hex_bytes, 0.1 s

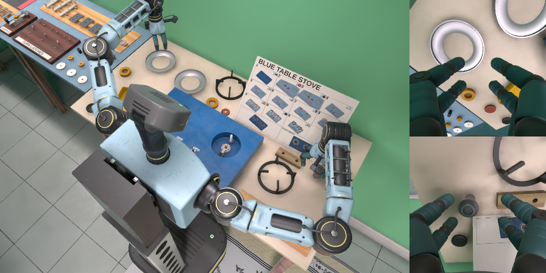R 368 1018 501, -1 100 0, -78 -1 62, 60, tips 19 -38 131, 19 38 131, -19 38 131, -19 -38 131. L -229 954 1085, -1 100 0, 24 0 -97, 33, tips 18 24 131, 19 -24 131, -19 -24 131, -19 24 131. Base. Camera 1120, -3 85 53, 100 3 0

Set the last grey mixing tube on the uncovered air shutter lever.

8098097F980080080075D8008008008008008008008008008008008007F37FD800800800800B5D80080080080080080080080080080080080083373E827
